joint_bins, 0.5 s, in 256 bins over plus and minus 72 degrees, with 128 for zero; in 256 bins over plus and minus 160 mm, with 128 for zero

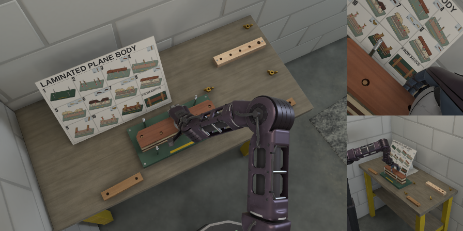R joints 40 118 -94 110 34 -36 114, 175 -606 100, -2 -1 -100, 27 -96 0, 54, tips 12 6 104, 18 72 105, 4 73 105, -11 73 102, -23 69 91. Torso joints 724. Base. Camera 268 -239 1177, -8 -34 -94, -98 19 1

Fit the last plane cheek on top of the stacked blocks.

128 128 128 128 128 128 128 214 128 105 130 128 142 129 128 138 129 127 135 128 128 137 126 128 128 128 128
